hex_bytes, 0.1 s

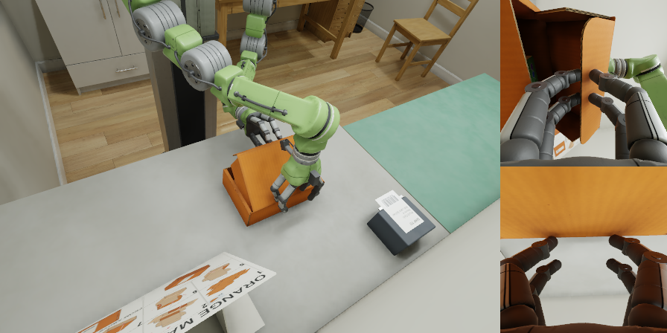R 186 606 382, 6 99 -11, 88 -1 48, 65, tips 19 -41 146, 18 41 147, -18 40 147, -18 -41 147. L 129 571 543, 48 -17 -86, -8 -99 15, 6, tips 18 14 147, 18 -8 146, -18 -7 146, -18 15 146. Base. Camera 1554, 9 78 61, 99 -11 0

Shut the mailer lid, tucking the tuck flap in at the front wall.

8008008008008008007B88008008008008008008008008008008008008047E38098F48007F9D2680084480A80078F809800790808800856802800800800
